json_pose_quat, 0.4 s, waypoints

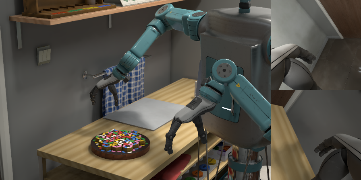R 324 -553 132, -4 -10 -99, 82 -57 3, 85, tips 15 -3 124, 21 96 125, 4 96 125. L 413 216 257, 0 0 -100, -100 0 0, 96, tips 15 12 123, 21 -106 124, 4 -106 125. Base. Camera 1069 1172 767, -44 -85 -29, -89 46 0
{"right": {"position": [0.324, -0.553, 0.132], "rotation": [0.036, 0.886, 0.461, -0.040], "gripper": 0.085, "thumb": [0.015, -0.003, 0.124], "index": [0.021, 0.096, 0.125], "middle": [0.004, 0.096, 0.125]}, "left": {"position": [0.413, 0.216, 0.257], "rotation": [0.001, 0.707, -0.707, 0.000], "gripper": 0.096, "thumb": [0.015, 0.012, 0.123], "index": [0.021, -0.106, 0.124], "middle": [0.004, -0.106, 0.125]}, "base": [0.000, 0.000, 0.000]}

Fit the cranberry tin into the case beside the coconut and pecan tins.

{"right": {"position": [0.240, -0.543, 0.132], "rotation": [0.036, 0.886, 0.461, -0.036], "middle": [0.004, 0.097, 0.125]}, "left": {"position": [0.413, 0.216, 0.258], "rotation": [0.000, 0.707, -0.707, 0.000]}, "base": [-0.001, 0.000, 0.000]}
